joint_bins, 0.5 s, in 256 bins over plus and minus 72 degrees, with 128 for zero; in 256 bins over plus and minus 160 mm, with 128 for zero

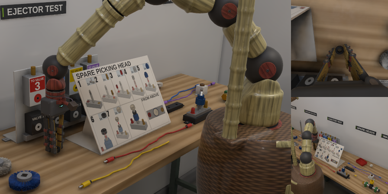R joints -53 39 27 71 1 43 32, 433 549 29, -1 1 -100, -36 93 1, 30. Torso joints 275. Base. Camera -800 1128 692, 75 -58 -33, -59 -80 6

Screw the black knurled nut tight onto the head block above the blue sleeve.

124 105 133 148 127 126 108 43 128 128 128 128
